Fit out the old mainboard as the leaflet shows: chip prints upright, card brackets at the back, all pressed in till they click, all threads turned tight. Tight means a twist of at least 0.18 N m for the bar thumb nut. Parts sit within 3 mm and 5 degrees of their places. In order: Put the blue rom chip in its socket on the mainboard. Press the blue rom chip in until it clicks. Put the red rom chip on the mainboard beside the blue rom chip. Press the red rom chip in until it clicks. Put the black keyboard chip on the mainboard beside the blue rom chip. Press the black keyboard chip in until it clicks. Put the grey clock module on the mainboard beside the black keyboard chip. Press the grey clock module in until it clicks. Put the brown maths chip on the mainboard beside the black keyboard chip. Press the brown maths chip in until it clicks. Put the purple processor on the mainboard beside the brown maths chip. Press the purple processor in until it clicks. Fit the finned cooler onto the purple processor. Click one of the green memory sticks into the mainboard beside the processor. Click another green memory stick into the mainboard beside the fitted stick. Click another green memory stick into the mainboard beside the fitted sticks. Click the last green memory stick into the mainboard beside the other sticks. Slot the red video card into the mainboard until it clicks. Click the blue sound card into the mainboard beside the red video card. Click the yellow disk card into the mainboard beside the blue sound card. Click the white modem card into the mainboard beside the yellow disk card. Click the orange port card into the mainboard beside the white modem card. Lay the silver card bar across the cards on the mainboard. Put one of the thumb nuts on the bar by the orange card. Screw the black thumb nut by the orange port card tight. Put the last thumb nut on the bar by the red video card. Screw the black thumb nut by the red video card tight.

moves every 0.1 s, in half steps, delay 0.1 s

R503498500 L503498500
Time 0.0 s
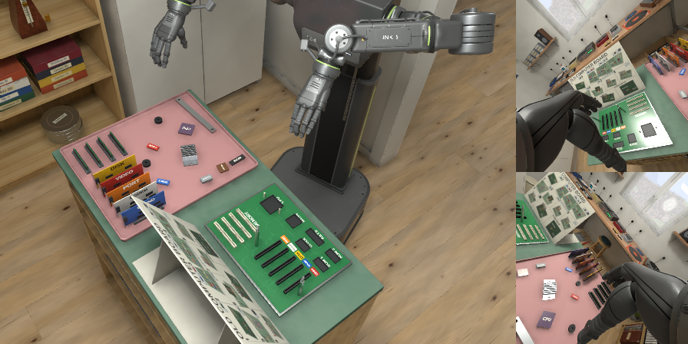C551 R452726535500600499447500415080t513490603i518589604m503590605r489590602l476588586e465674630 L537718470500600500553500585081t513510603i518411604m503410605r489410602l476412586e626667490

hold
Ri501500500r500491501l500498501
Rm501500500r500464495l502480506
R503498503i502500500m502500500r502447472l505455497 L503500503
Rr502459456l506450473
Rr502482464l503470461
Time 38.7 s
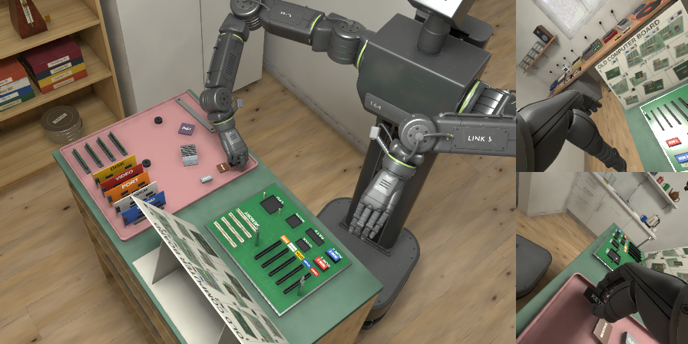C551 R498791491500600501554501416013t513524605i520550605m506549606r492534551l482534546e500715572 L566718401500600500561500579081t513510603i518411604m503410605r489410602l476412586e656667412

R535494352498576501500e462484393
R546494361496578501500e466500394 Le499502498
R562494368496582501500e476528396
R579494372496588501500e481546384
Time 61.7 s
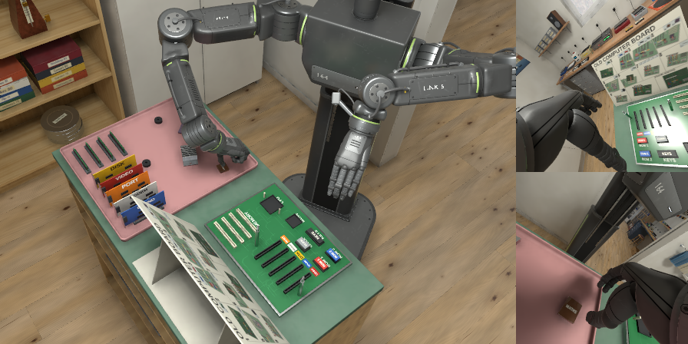C551 R490787493501600500590499544040t513513604i520566605m506566605r492534555l482533551e449712544 L553718429500600500541500591081t513510603i518411604m503410605r489410602l476412586e638667461

B496477514
B498489507
hold
hold
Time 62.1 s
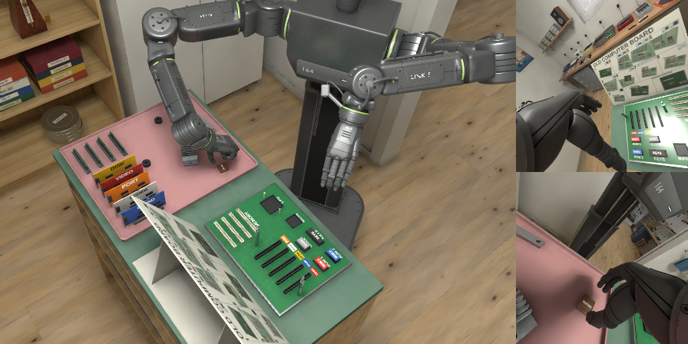C551 R486787495501600500588499547040t513513604i520566605m506566605r492534555l482533551e444712543 L550718432500600500537500593081t513510603i518411604m503410605r489410602l476412586e636667467

hold
hold
hold
hold
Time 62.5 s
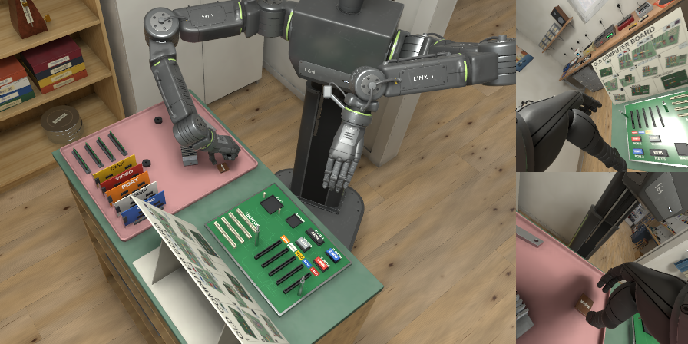C551 R486787494500600500588500547040t513513604i520566605m506566605r492534555l482533551e444712544 L551718432500600500537500593081t513510603i518411604m503410605r489410602l476412586e635667467

hold
hold
R504518502
R503534503
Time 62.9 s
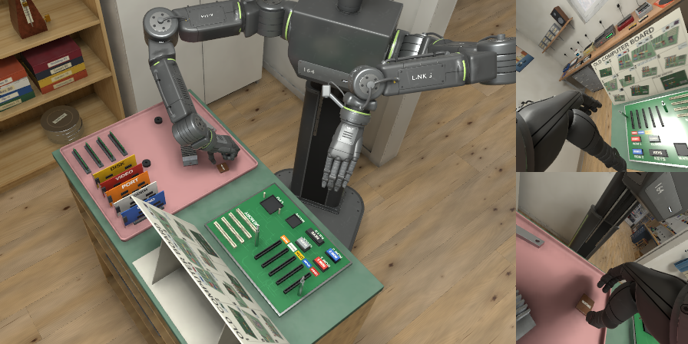C551 R486787494500600500588500547040t513513604i520566605m506566605r492534555l482533551e444712544 L551718432500600500537500593081t513510603i518411604m503410605r489410602l476412586e635667467

R503534503
hold
R503508500498500501500
hold
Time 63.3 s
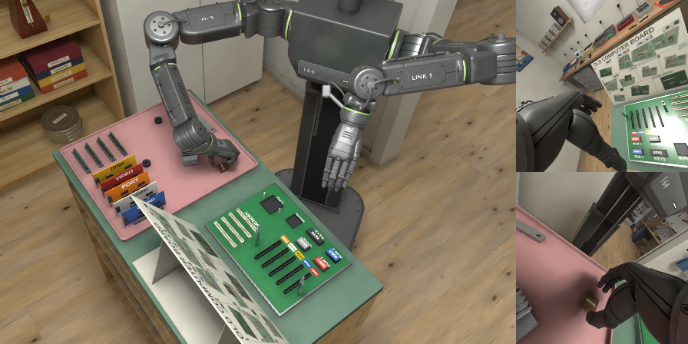C551 R486791494500600500588499547040t513513604i520566605m506566605r492534555l482533551e444714542 L551718432500600500537500593081t513510603i518411604m503410605r489410602l476412586e635667467

hold
hold
hold
R503508503
R503516503
